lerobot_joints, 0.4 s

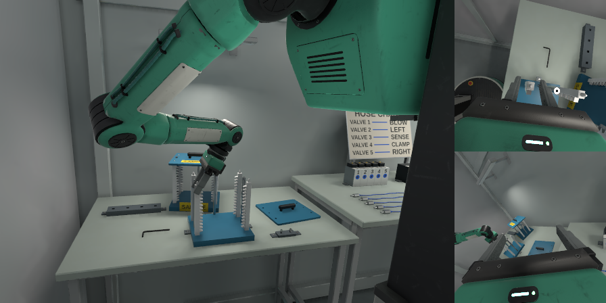R joints -32 20 54 123 -69 70 -44, 354 -469 441, 82 56 -16, 49 -81 -32, 110. L joints 43 35 -78 103 34 -108 147, 480 231 189, 7 48 -87, 99 -14 0, 40. Torso joints 894. Base. Camera -314 464 499, 90 -38 -22, -38 -92 3
{"right_j1.pos": -31.8, "right_j2.pos": 19.7, "right_j3.pos": 54.2, "right_j4.pos": 122.7, "right_j5.pos": -69.4, "right_j6.pos": 69.8, "right_j7.pos": -44.0, "right_grip.pos": 100, "left_j1.pos": 43.2, "left_j2.pos": 34.7, "left_j3.pos": -78.0, "left_j4.pos": 103.1, "left_j5.pos": 34.0, "left_j6.pos": -107.9, "left_j7.pos": 147.2, "left_grip.pos": 37, "t1.pos": 894.3, "forward.pos": 0.0, "left.pos": 0.0, "turn_left.pos": 0.0}

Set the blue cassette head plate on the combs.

{"right_j1.pos": -31.8, "right_j2.pos": 19.8, "right_j3.pos": 54.3, "right_j4.pos": 122.9, "right_j5.pos": -69.3, "right_j6.pos": 69.8, "right_j7.pos": -43.8, "right_grip.pos": 100, "left_j1.pos": 47.5, "left_j2.pos": 35.2, "left_j3.pos": -76.3, "left_j4.pos": 109.5, "left_j5.pos": 39.2, "left_j6.pos": -115.0, "left_j7.pos": 148.8, "left_grip.pos": 37, "t1.pos": 892.8, "forward.pos": 0.0, "left.pos": -0.1, "turn_left.pos": 0.0}
